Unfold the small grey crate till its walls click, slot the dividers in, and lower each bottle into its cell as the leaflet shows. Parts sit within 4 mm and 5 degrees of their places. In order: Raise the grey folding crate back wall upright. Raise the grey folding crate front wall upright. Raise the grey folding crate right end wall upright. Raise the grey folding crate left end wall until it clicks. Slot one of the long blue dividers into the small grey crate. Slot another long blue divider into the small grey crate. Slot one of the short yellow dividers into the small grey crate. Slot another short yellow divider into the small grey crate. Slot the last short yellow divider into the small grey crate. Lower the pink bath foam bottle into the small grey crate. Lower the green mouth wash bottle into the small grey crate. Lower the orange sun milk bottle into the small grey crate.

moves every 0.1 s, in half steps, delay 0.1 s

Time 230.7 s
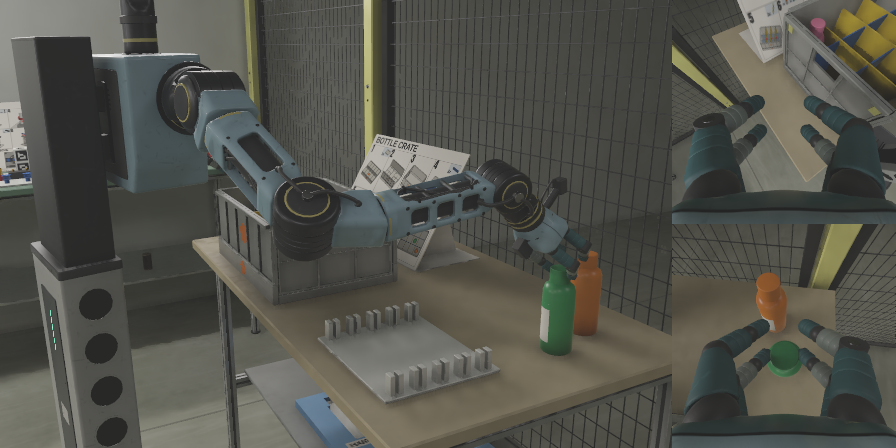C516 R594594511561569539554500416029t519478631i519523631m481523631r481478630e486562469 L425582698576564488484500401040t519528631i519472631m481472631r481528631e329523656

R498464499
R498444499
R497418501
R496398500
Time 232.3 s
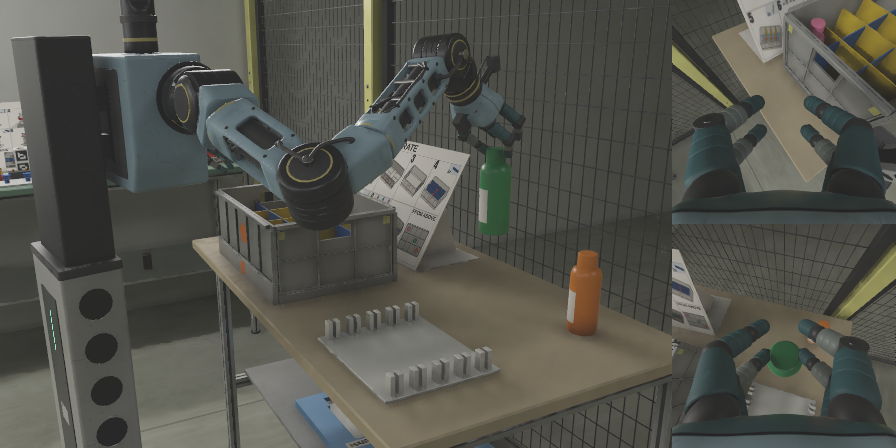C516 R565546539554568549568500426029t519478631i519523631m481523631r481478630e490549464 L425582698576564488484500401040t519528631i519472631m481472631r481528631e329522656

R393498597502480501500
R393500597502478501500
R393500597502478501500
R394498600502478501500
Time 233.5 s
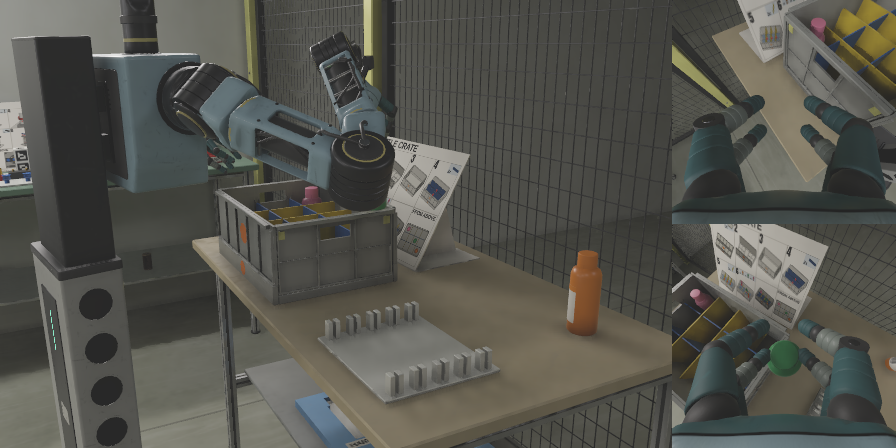C516 R514546588535568564588500452029t519478631i519523631m481523631r481478630e508550490 L425582698576564488484500401040t519528631i519472631m481472631r481528631e329522656

R393498597500480500500
R396498596500480500500
R398506591502480501500
R405514585502480501500
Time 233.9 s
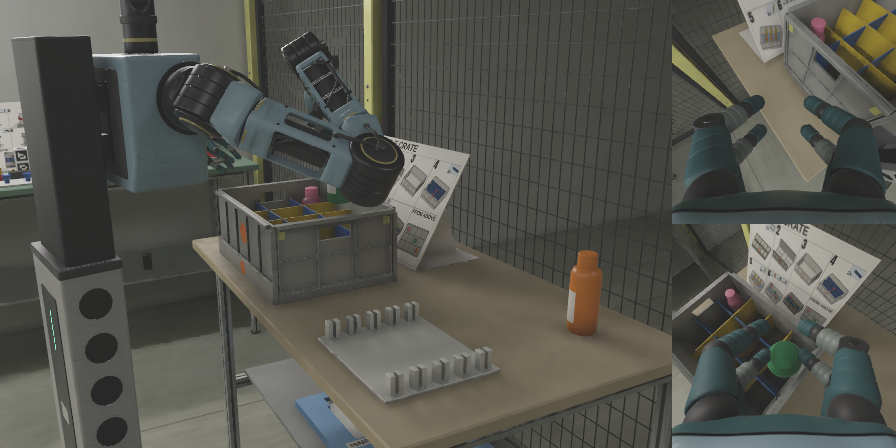C516 R496546605528568567592500462029t519478631i519523631m481523631r481478630e511553513 L425582698576564488484500401040t519528631i519472631m481472631r481528631e329522656

R416528573502482501500e488512581
R431540560502486501500e484516557
R451548541502490501500e483520530
R467550526e486524511
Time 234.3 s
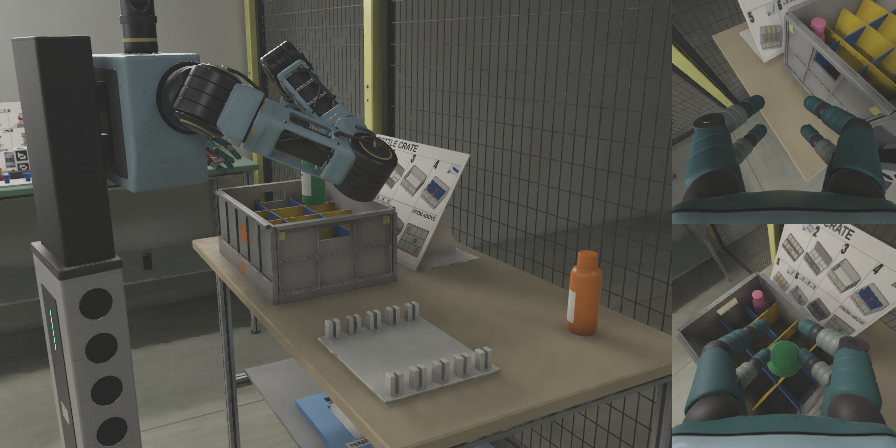C516 R484552617522568570595500470029t519478631i519523631m481523631r481478630e509555525 L425582698576564488484500401040t519528631i519472631m481472631r481528631e329522656

R483540512502496501500
R492528503
R499514497
hold
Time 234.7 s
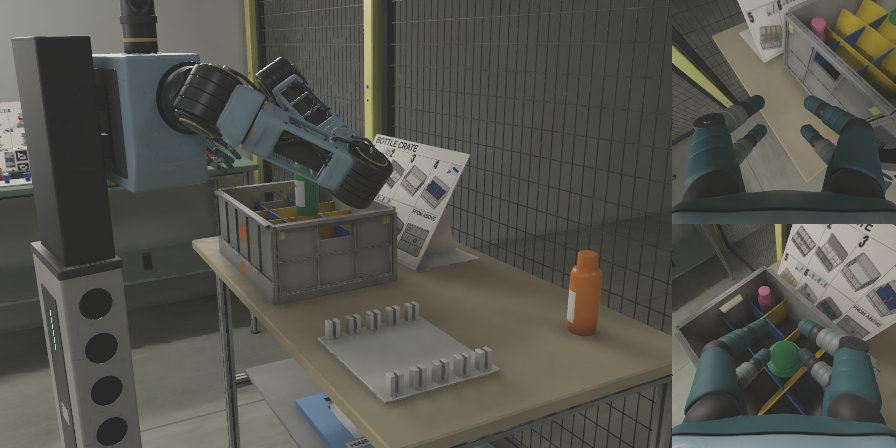C516 R482558619521568570596500471029t519478631i519523631m481523631r481478630e507558524 L425582698576564488484500401040t519528631i519472631m481472631r481528631e329522656

hold
hold
R499498497
hold
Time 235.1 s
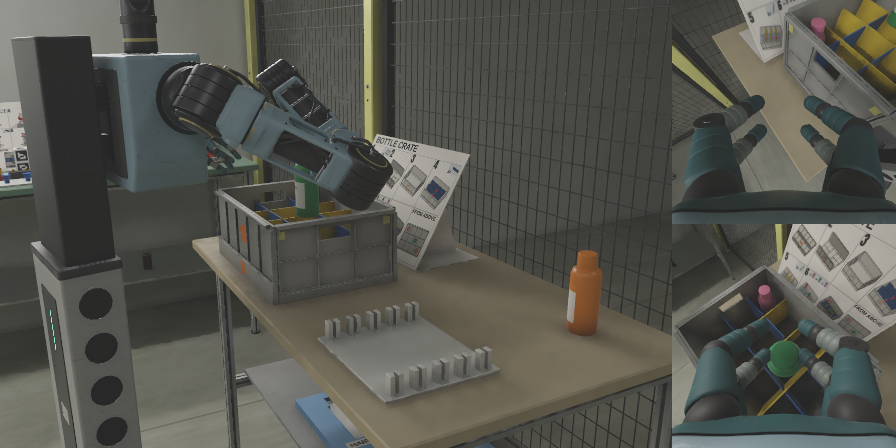C516 R482558619521568571596500472029t519478631i519523631m481523631r481478630e507558524 L425582698576564488484500401040t519528631i519472631m481472631r481528631e329522656

R499508497
R500526496
R501548494
R499564493
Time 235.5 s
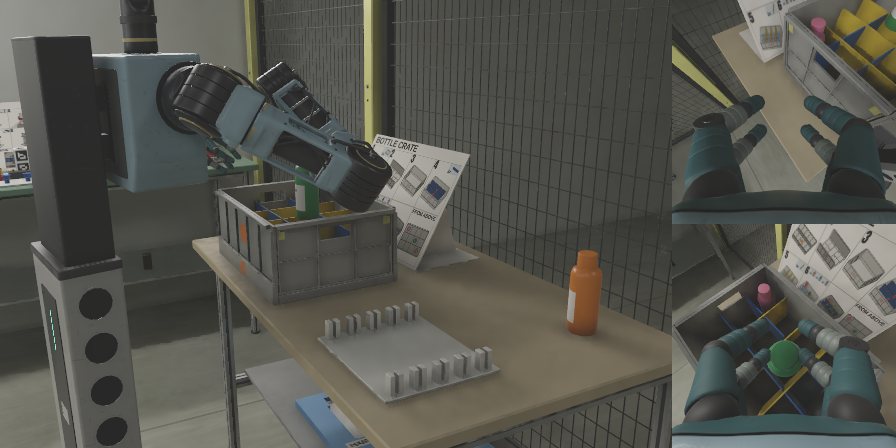C516 R482562619521568571596500472029t519478631i519523631m481523631r481478630e506560522 L425582698576564488484500401040t519528631i519472631m481472631r481528631e329522656

R499578493
R498586495e484528464
R497592496e482526463
R499590497e483524465
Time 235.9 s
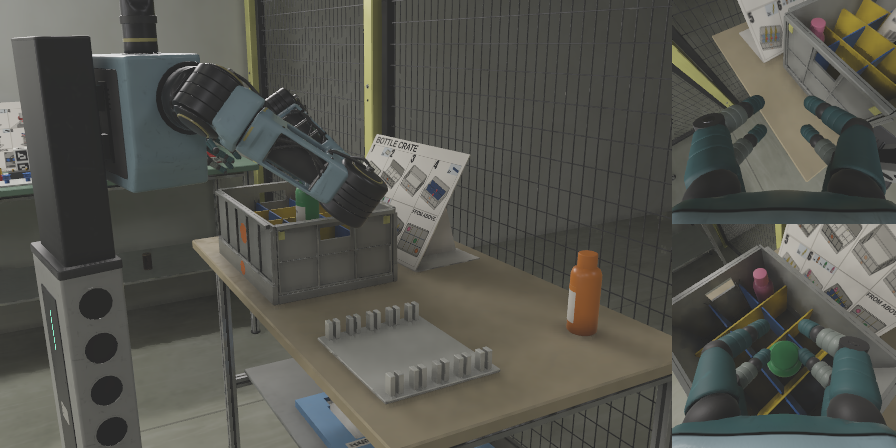C516 R482576619521568571596500471029t519478631i519523631m481523631r481478630e504565516 L425582698576564488484500401040t519528631i519472631m481472631r481528631e329522656

R500582496e483522472
R500568496e484518477
R498552495
R498540495
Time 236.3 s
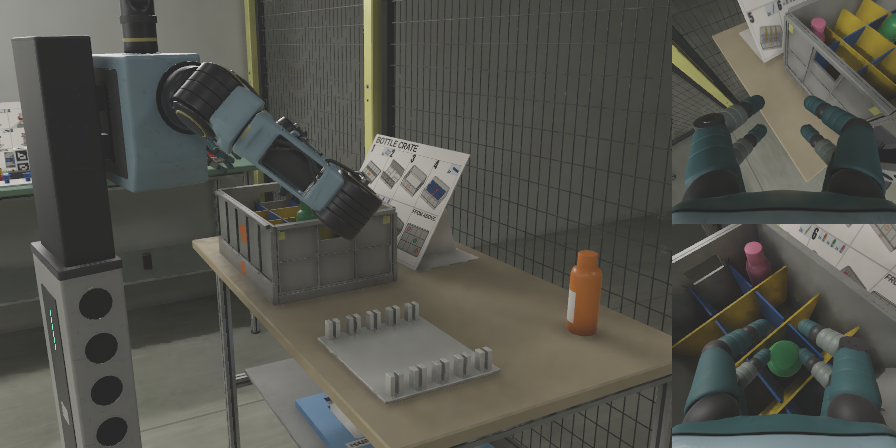C516 R482589619521568571596500472029t519478631i519523631m481523631r481478630e501568512 L425582698576564488484500401040t519528631i519472631m481472631r481528631e329522656

R498528495
hold
R499504497
hold
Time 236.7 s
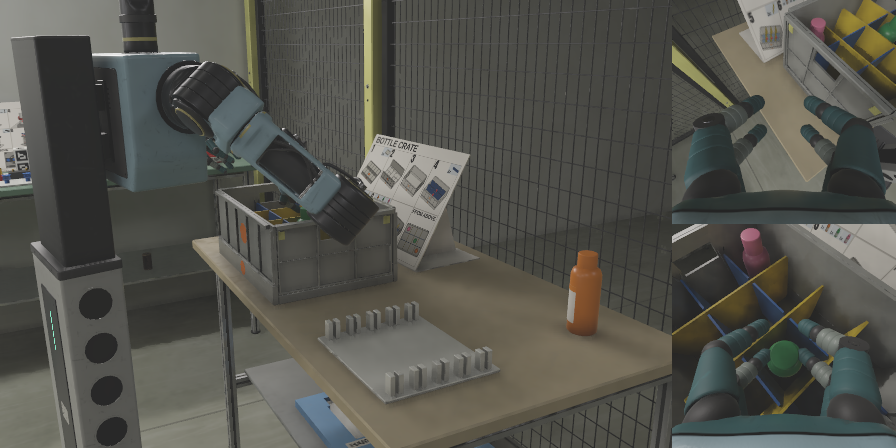C516 R482592618521568571596500472029t519478631i519523631m481523631r481478630e500569510 L425582698576564488484500401040t519528631i519472631m481472631r481528631e329522656

hold
Rm500494498r500506498
R499500497m500499500r500499500
R499482497t500498500i500502500m500502500r500498500
R503458495t500495500i500505500m500504500r500496500
R516434485500502500500t500489500i500510500m500510500r500490500
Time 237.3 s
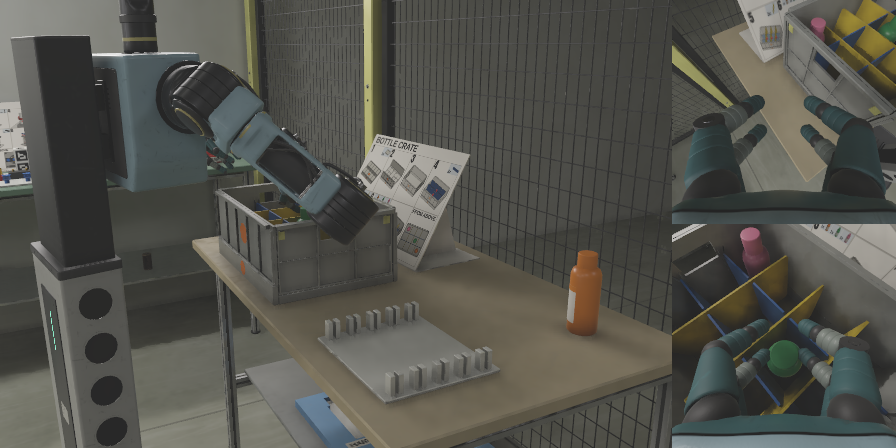C516 R482591619521568571596500472031t519477631i519523631m481524631r481476630e500569511 L425582698576564488484500401040t519528631i519472631m481472631r481528631e329522656

R535428473498506499500t500491500r500491500e527466491
R563446453497510501500m500506500e527460458
R588470438497514501500m500502500e524456427
R605490426496516503500r500499501
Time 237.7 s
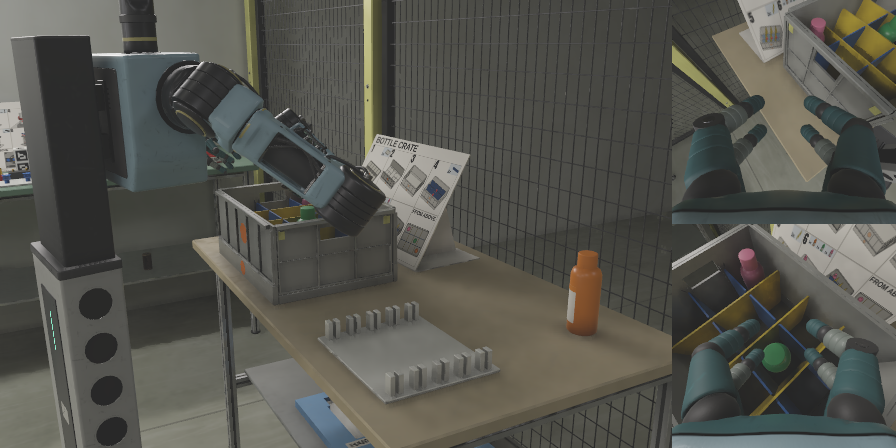C516 R489581614523568569595500468049t519467631i519532631m481533631r481468630e505563505 L425582698576564488484500401040t519528631i519472631m481472631r481528631e329522656

R610496420496516503500
R612498421497516501500
R612498421497516501500
R612500421497518501500
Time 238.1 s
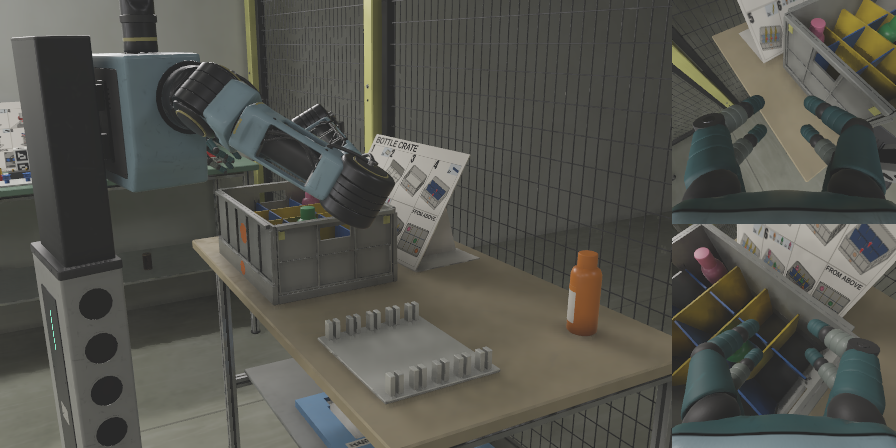C516 R507580601528570566592501460050t519467631i519532631m481533631r481467631e505555489 L425582698576564488484500401040t519528631i519472631m481472631r481528631e329522656

R612500421497518501500e490438420
R610498420497518501500
R612498421497518501500
R612498421497518501500
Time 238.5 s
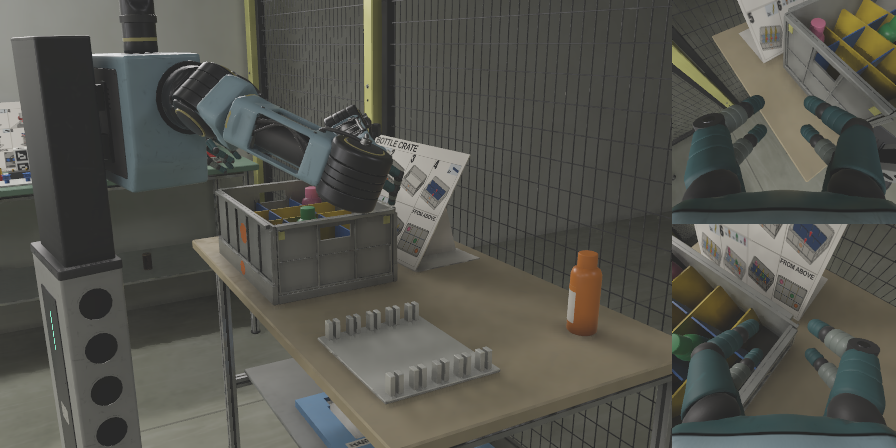C516 R526580588534571562587501451050t519467631i519532631m481533631r481467631e503545477 L425582698576564488484500401040t519528631i519472631m481472631r481528631e329522656

R612500419496518503500
R611498418497516501500
R610498420497516501500
R610498420497518501500
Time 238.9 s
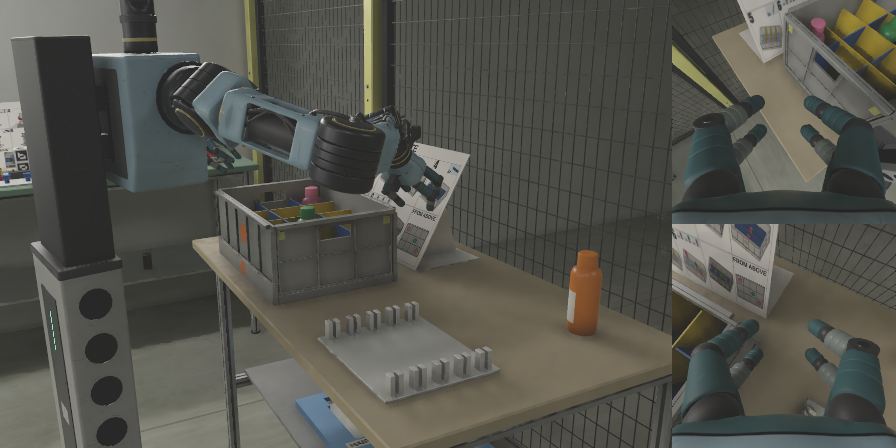C516 R545580575538573557582502443050t519467631i519532631m481533631r481467631e500537470 L425582698576564488484500401040t519528631i519472631m481472631r481528631e329522656

R612498421496518500500
R612498421496518503500
R612498421497518501500
R610498420497518501500
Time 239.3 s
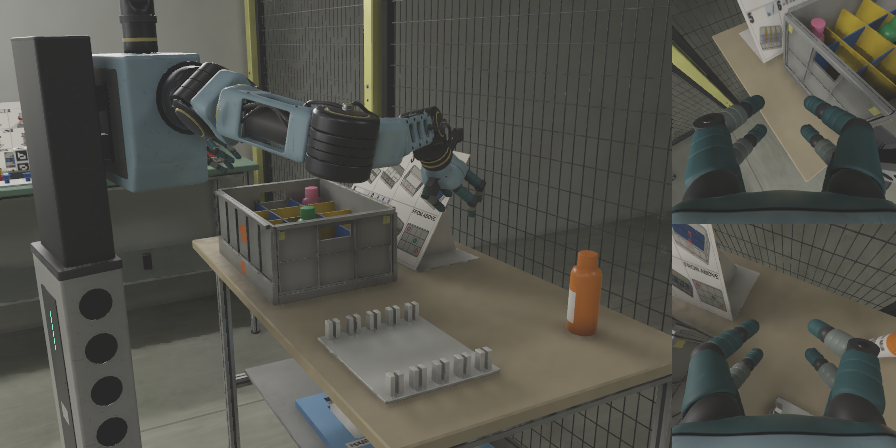C516 R563580562542574552576502435050t519467631i519532631m481533631r481467631e499535468 L425582698576564488484500401040t519528631i519472631m481472631r481528631e329522656

R610500420496518500500
R609498422496518500500
R611498422496518500500
R609498422497518501500e525516536
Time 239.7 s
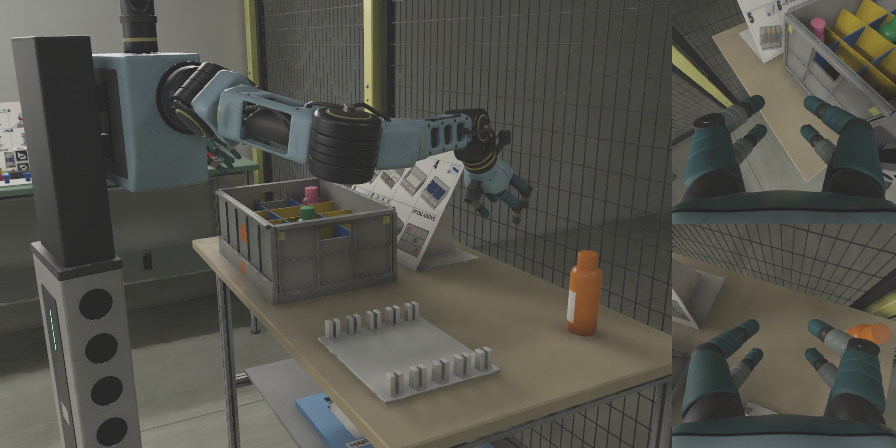C516 R582580549547576546569501428050t519467631i519532631m481533631r481467631e501537471 L425582698576564488484500401040t519528631i519472631m481472631r481528631e329522656

R608500423497516501500e529516545
R602500427497516501500e531512551
R595500432496516500500
R578498444496514500500
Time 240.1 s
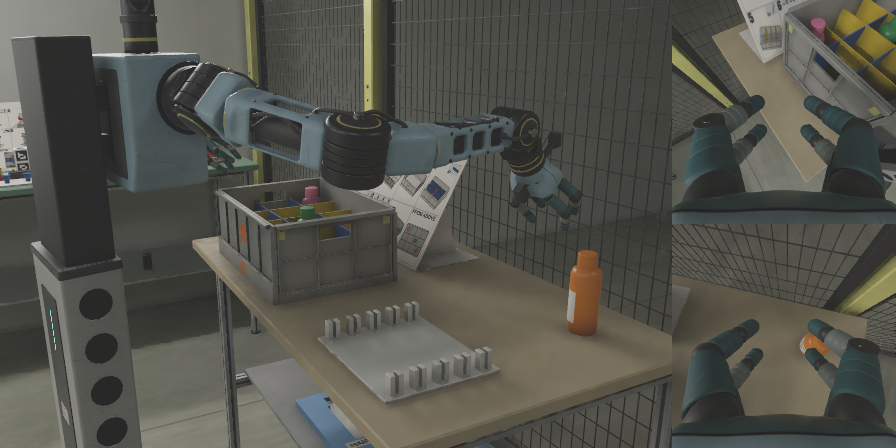C516 R600580536549577541563502422050t519467631i519533631m481533631r481467631e506540479 L425582698576564488484500401040t519528631i519472631m481472631r481528631e329522656

R558500457496510498500
R535500474
R515498487498504499500
R504498497
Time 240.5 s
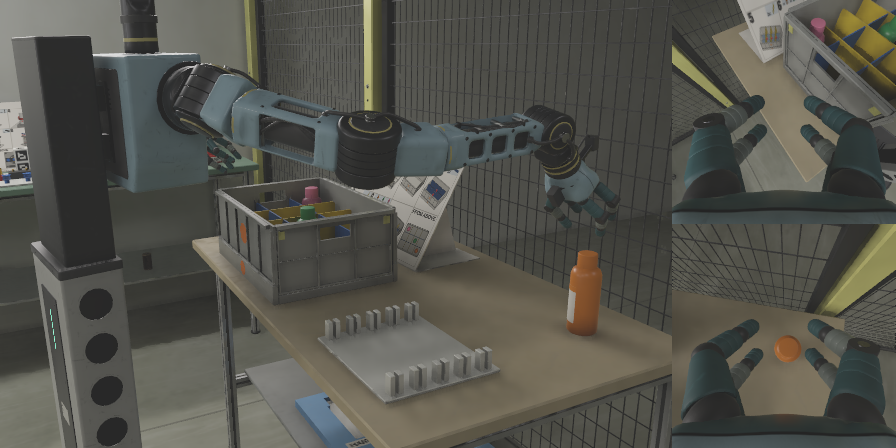C516 R610580529551577538559501419050t519467631i519533631m481533631r481467631e509540485 L425582698576564488484500401040t519528631i519472631m481472631r481528631e329522656

hold
hold
hold
R500518500499500497500
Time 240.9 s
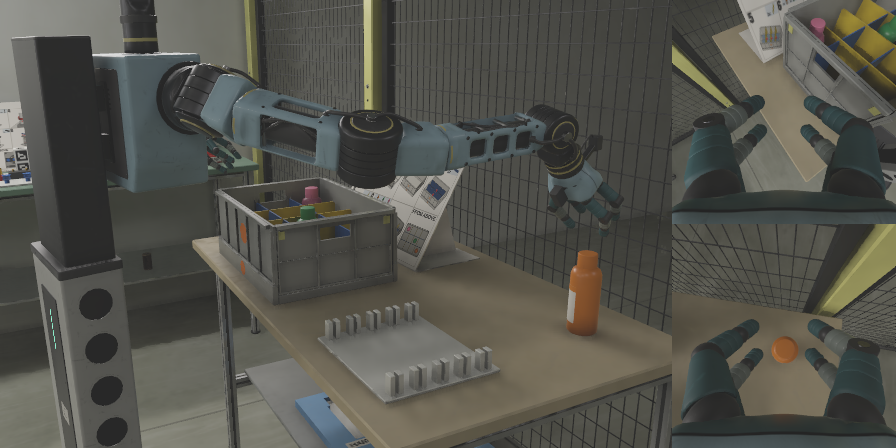C516 R611580529551578537558500419050t519467631i519533631m481533631r481467631e509540486 L425582698576564488484500401040t519528631i519472631m481472631r481528631e329522656

R504536502
R505552504
R505556504
R505554504
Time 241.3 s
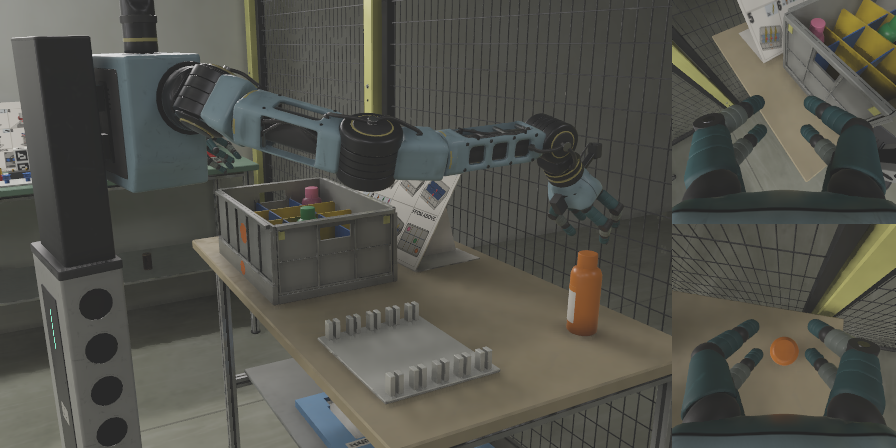C516 R611586529552577537558500419050t519467631i519533631m481533631r481467631e509543488 L425582698576564488484500401040t519528631i519472631m481472631r481528631e329522656

R505546504
R502532501
hold
hold
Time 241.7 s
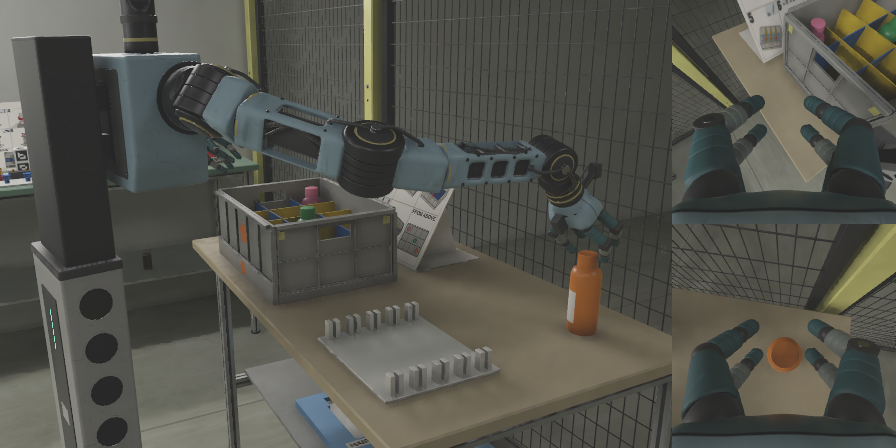C516 R612594530552577537558500419050t519467631i519533631m481533631r481467631e510545490 L425582698576564488484500401040t519528631i519472631m481472631r481528631e329522656

hold
hold
Rt500511500i500491500m500492501r500509500
Rm500487498r500513498
Ri500492500m500487498r500513498
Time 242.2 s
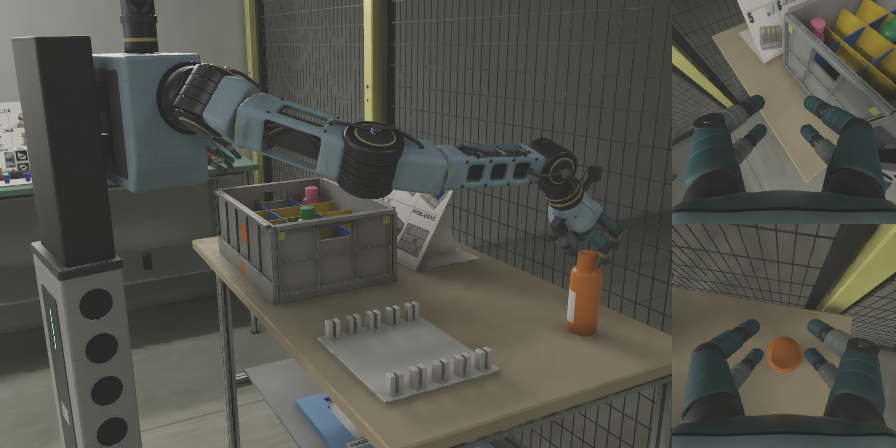C516 R612594530552577536558499419040t519472631i519529631m481529631r481471631e510545490 L425582698576564488484500401040t519528631i519472631m481472631r481528631e329522656

Rm500487497r500513497
Rm500487496r500513496
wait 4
R498492499
R498484499
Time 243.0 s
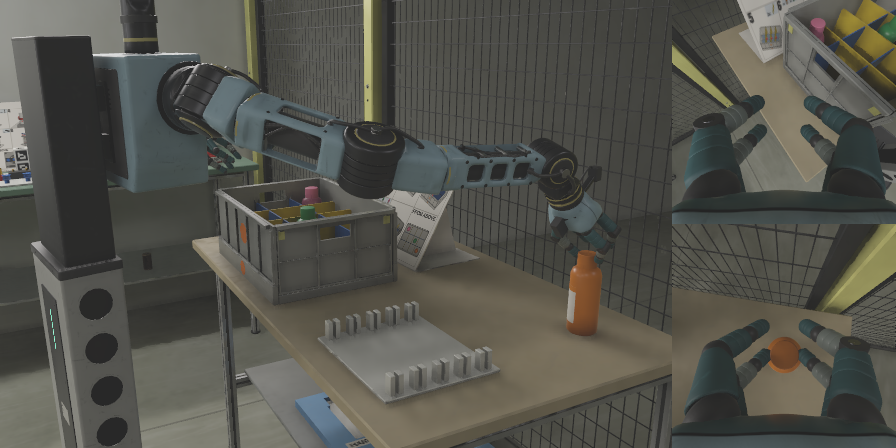C516 R612594530552577536558499419029t519477631i519523631m481523630r481478630e510545490 L425582698576564488484500401040t519528631i519472631m481472631r481528631e329522656

R498464499
R498444499
R496416498
R496396500
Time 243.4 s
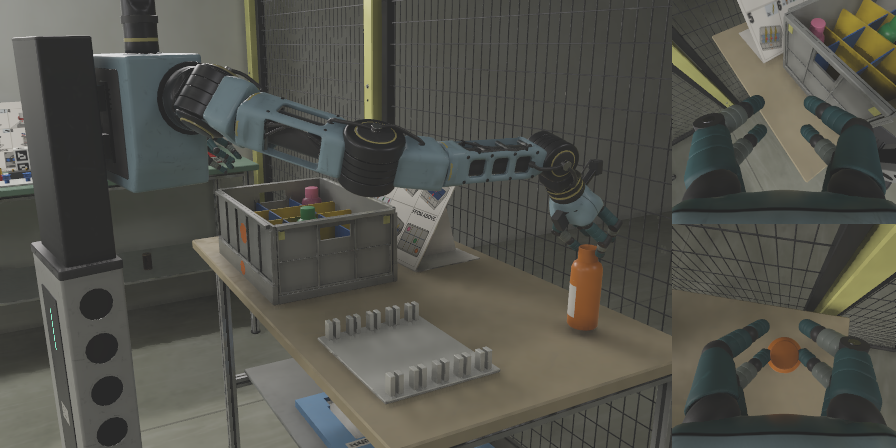C516 R613588530552577536558499419029t519477631i519523631m481523630r481478630e510543489 L425582698576564488484500401040t519528631i519472631m481472631r481528631e329522656

R493376501
R490366502500498500500
R482362505500494500500
R471362508502490501500e503452490
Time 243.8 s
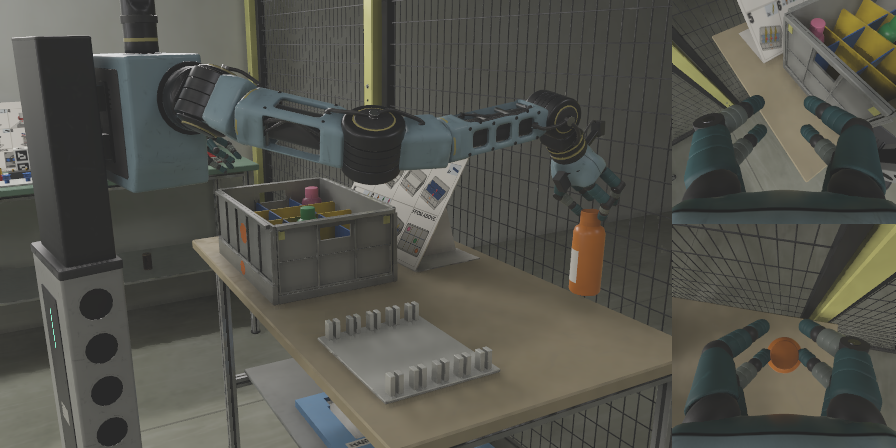C516 R612569530552577537558499419029t519478631i519523631m481523630r481478630e511536487 L425582698576564488484500401040t519528631i519472631m481472631r481528631e329522656

R452372517502484501500e496458480
R433384523500478500500e491468473
R412404531500470500500
R398424537500464500500
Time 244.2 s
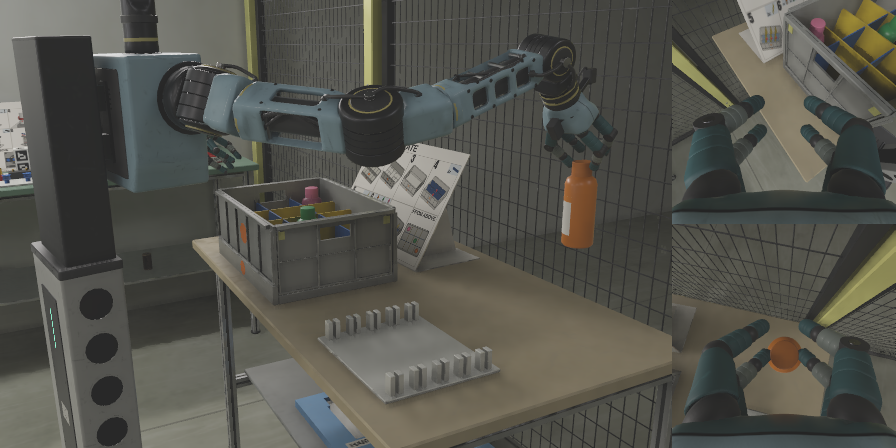C516 R604548533549577541565499424029t519478631i519523631m481523630r481478630e510530482 L425582698576564488484500401040t519528631i519472631m481472631r481528631e329522656

R383446544502460501500
R375466548501456503500
R369480550501454503500
R367490551501454503500
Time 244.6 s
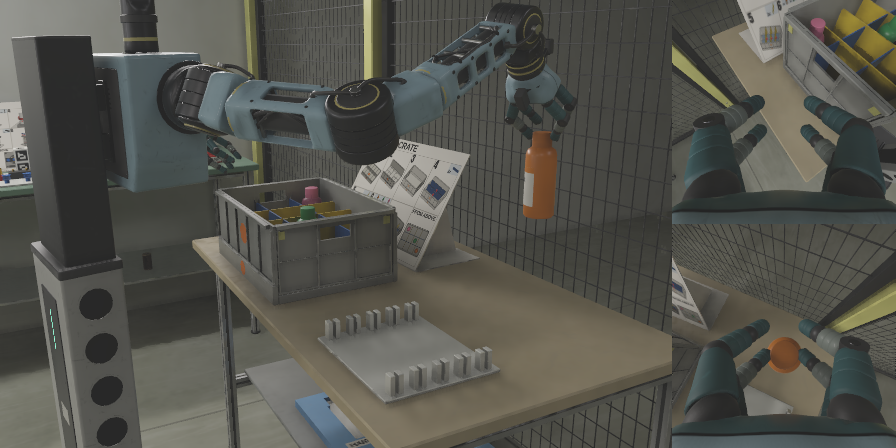C516 R585539541539577551580499440029t519478631i519523631m481523630r481478630e505529474 L425582698576564488484500401040t519528631i519472631m481472631r481528631e329522656

R365496550501452503500
R364498552501452503500
R364500552501452503500
R364500552501452503500
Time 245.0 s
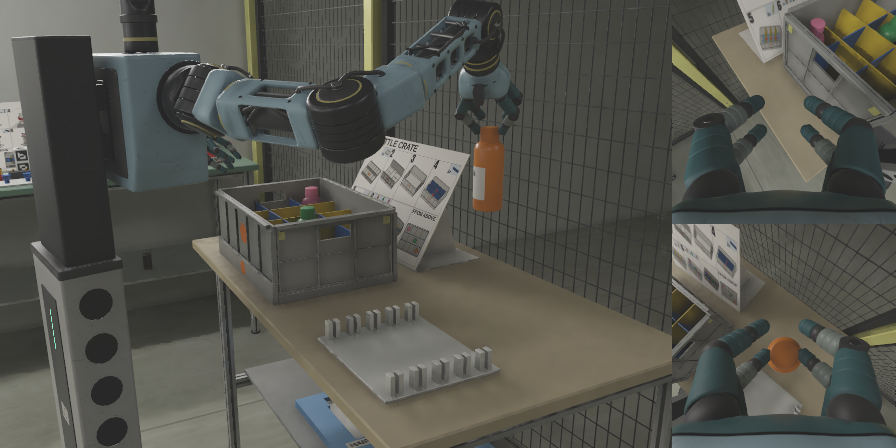C516 R563539550525577559593498463029t519478631i519523631m481523630r481478630e499526467 L425582698576564488484500401040t519528631i519472631m481472631r481528631e329522656

R364498552501452503500
R367498551501452503500
R367498551501452503500
R366500553501452503500
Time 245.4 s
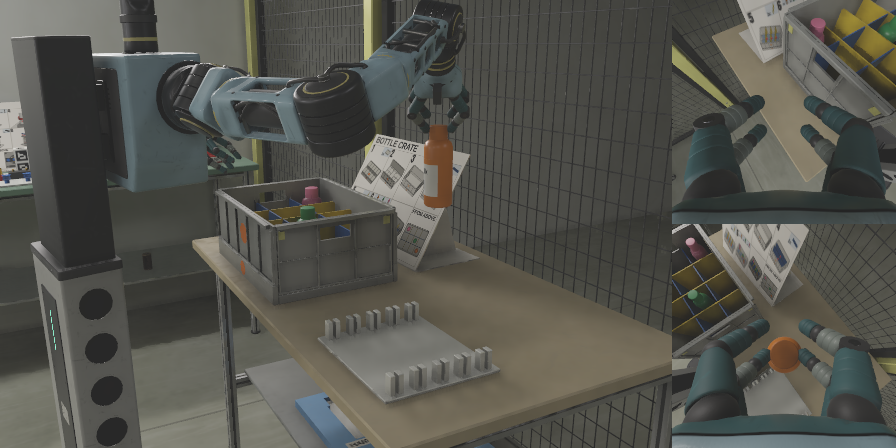C516 R544539558511577563599498485029t519478631i519523631m481523630r481478630e497525465 L425582698576564488484500401040t519528631i519472631m481472631r481528631e329522656

R366498553501452503500
R366498553501452503500e523516522
R366498553501452503500e530518534
R364500552501452503500
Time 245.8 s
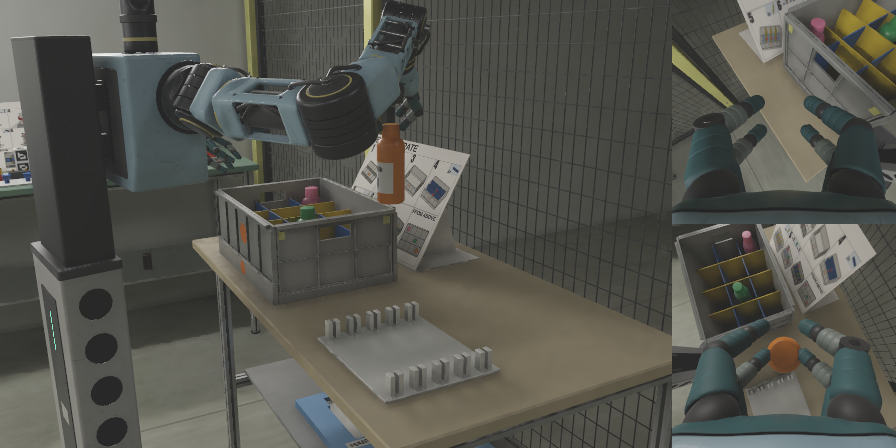C516 R519539568491577563599499515029t519478631i519523631m481523630r481478630e500527468 L425582698576564488484500401040t519528631i519472631m481472631r481528631e329522656

R366498553501454503500
R366500553501454503500
R366504553499454502500
R368512552501454503500
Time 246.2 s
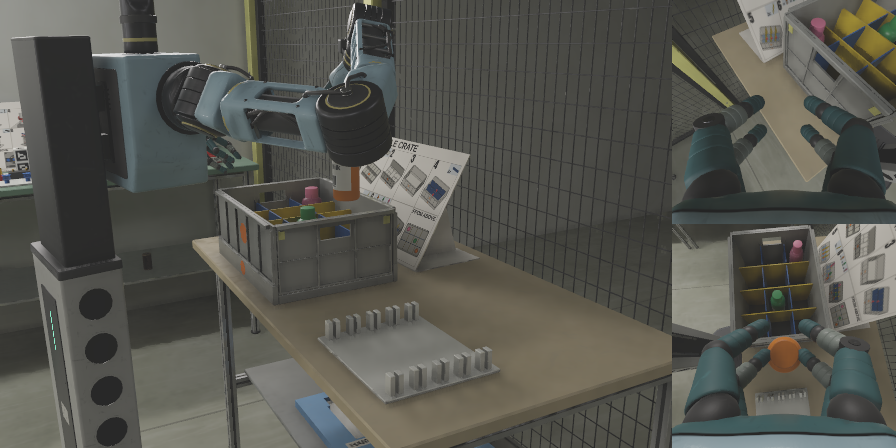C516 R496539577475577559592500540029t519478631i519523631m481523630r481478630e507531478 L425582698576564488484500401040t519528631i519472631m481472631r481528631e329522656

R377526547501458503500
R391542543501462503500
R411560533502468501500
R431572524502476501500
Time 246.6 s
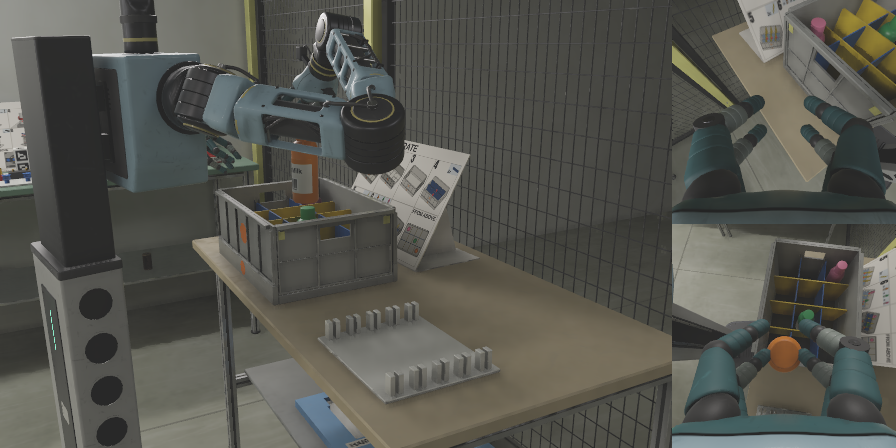C516 R477544585462577551580500560029t519478631i519523631m481523630r481478630e512537491 L425582698576564488484500401040t519528631i519472631m481472631r481528631e329522656

R453572515502484501500
R472564507502490501500
R486548502
R494530499
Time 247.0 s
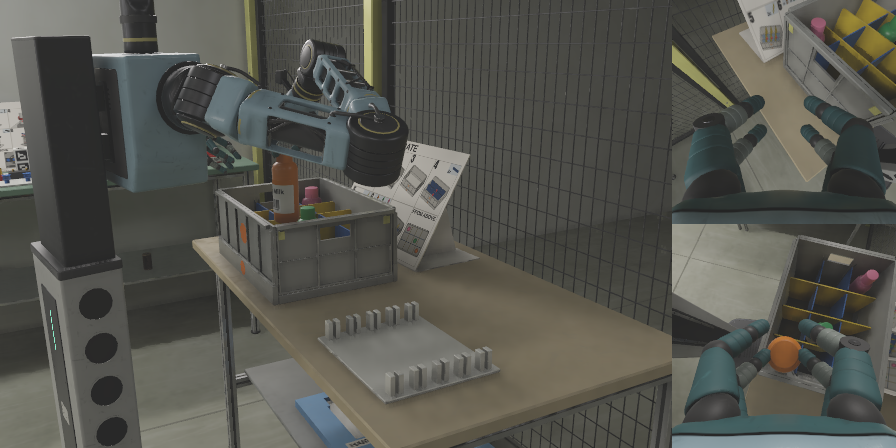C516 R469556588457577547574500567029t519478631i519523631m481523630r481478630e511543493 L425582698576564488484500401040t519528631i519472631m481472631r481528631e329522656

hold
R499504497
hold
hold
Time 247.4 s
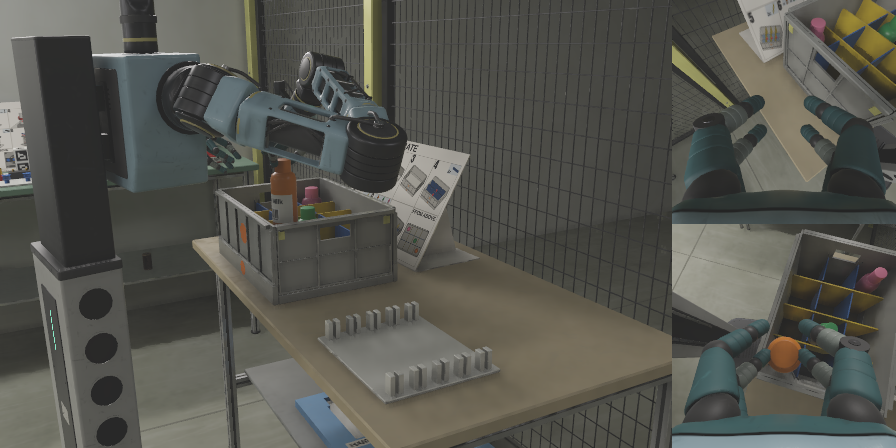C516 R469559588457577547574500567029t519478631i519523631m481523630r481478630e511544493 L425582698576564488484500401040t519528631i519472631m481472631r481528631e329522656

hold
hold
hold
R500498496
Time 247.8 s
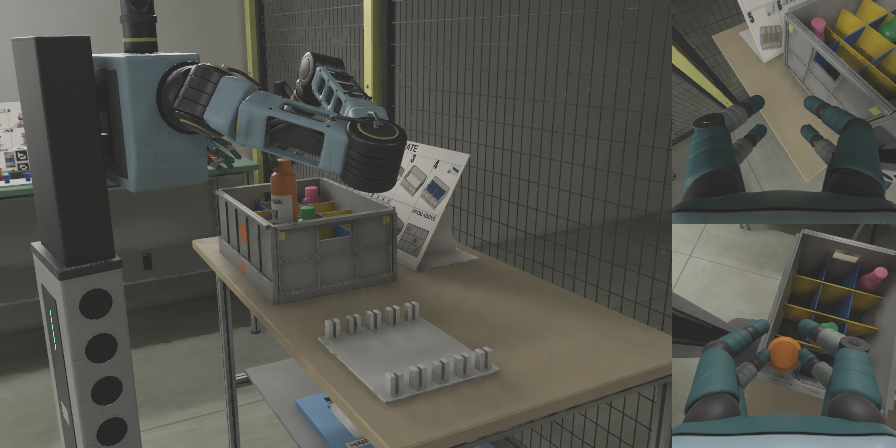C516 R469559588457577547574500567029t519478631i519523631m481523630r481478630e511544493 L425582698576564488484500401040t519528631i519472631m481472631r481528631e329522656

hold
hold
hold
R502520496500502500500
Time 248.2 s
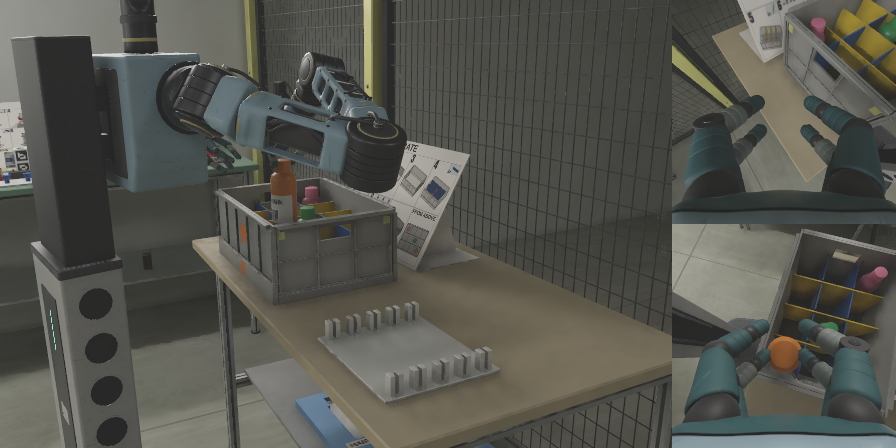C516 R469559588457577547574500567029t519478631i519523631m481523630r481478630e511543492 L425582698576564488484500401040t519528631i519472631m481472631r481528631e329522656

R504544495500504500500
R504568495500506500500
R503582495
R501590494500504500500e482518473
